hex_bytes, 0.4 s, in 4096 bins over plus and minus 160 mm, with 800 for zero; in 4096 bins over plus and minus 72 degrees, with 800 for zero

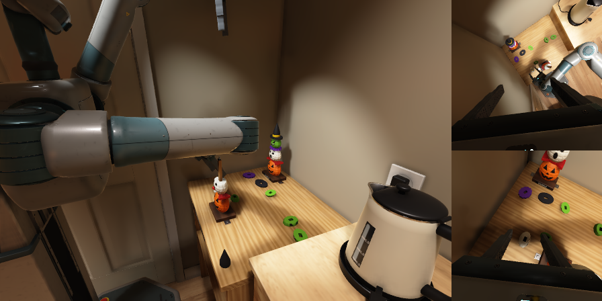R -53 460 866, 43 87 25, 59 -6 -80, 78. L -4 -136 914, 7 100 -1, -9 0 -100, 128. Base. Camera 577, -1 38 93, 100 3 0

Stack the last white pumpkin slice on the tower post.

7818339719456BB4D264280A807801800800800000800800800
